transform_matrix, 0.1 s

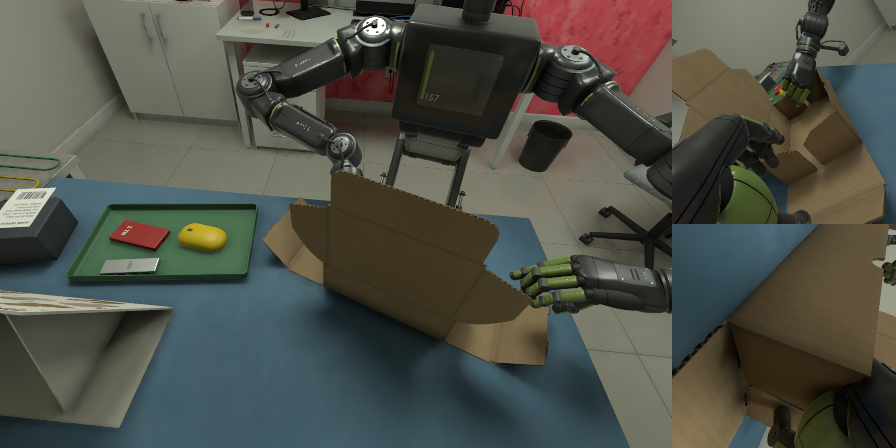R 542 -134 842, 85 -24 -47, 22 97 -10, 0, tips 18 37 107, 19 51 108, 6 45 63, -10 43 56, -22 42 50. L 550 215 907, 3 -41 -91, 5 91 -41, 63, tips 15 -14 125, 21 -104 125, 4 -81 125, -13 -79 121, -28 -81 109. Base. Camera 932 -33 1367, -66 -19 -73, -32 95 4
right matrix: -0.478 0.216 0.851 0.542 0.016 0.971 -0.238 -0.134 -0.878 -0.101 -0.468 0.842; gripper: 0.000; thumb: 0.018 0.037 0.107; index: 0.019 0.051 0.108; middle: 0.006 0.045 0.063; ring: -0.010 0.043 0.056; little: -0.022 0.042 0.050
left matrix: -0.998 0.052 0.033 0.550 0.034 0.910 -0.413 0.215 -0.051 -0.411 -0.910 0.907; gripper: 0.063; thumb: 0.015 -0.014 0.125; index: 0.021 -0.104 0.125; middle: 0.004 -0.081 0.125; ring: -0.013 -0.079 0.121; little: -0.028 -0.081 0.109
base: 0.000 0.000 0.000

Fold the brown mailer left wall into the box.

right matrix: -0.466 0.221 0.857 0.543 0.009 0.970 -0.245 -0.135 -0.885 -0.107 -0.453 0.836; thumb: 0.020 0.059 0.092; index: 0.024 0.030 0.088; ring: -0.011 0.042 0.056; little: -0.022 0.042 0.051
left matrix: -0.996 0.090 0.023 0.556 0.064 0.840 -0.539 0.243 -0.068 -0.535 -0.842 0.888; gripper: 0.060; thumb: 0.015 -0.016 0.125; middle: 0.004 -0.076 0.125; ring: -0.013 -0.076 0.121; little: -0.028 -0.079 0.109
